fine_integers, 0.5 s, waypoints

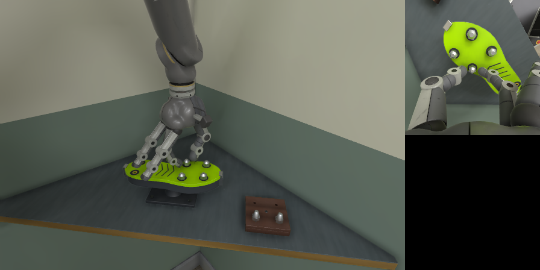R 550 201 105, 0 0 -100, -100 -3 0, 24, tips 0 -25 176, 30 125 157, 0 23 178, -30 124 157. Base. Camera 294 -288 461, 47 75 -47, 84 -54 -1
55002,20101,10527,-22482,21904,-28,2408,0,-2466,17553,3034,12479,15692,0,2272,17776,-3034,12418,15735,0,0,0

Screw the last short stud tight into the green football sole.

55015,20089,10495,-22259,22139,-36,1546,0,-2066,17553,3034,12487,15717,0,1872,17776,-3034,12423,15730,-9,0,4
